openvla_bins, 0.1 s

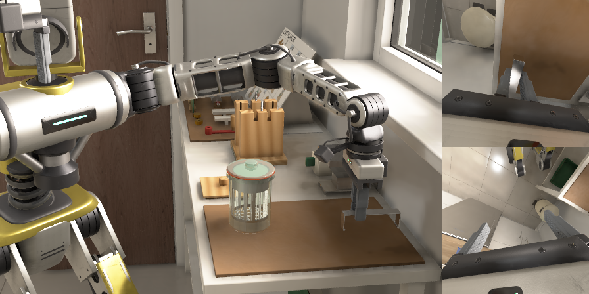R -306 -93 832, 0 93 37, 70 -27 67, 110. L 272 126 1156, 1 93 37, -6 -37 93, 19. Base. Camera 1409, 0 -93 -37

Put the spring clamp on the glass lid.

128 128 128 128 128 128 255 118 113 128 128 128 128 23 128 128 128
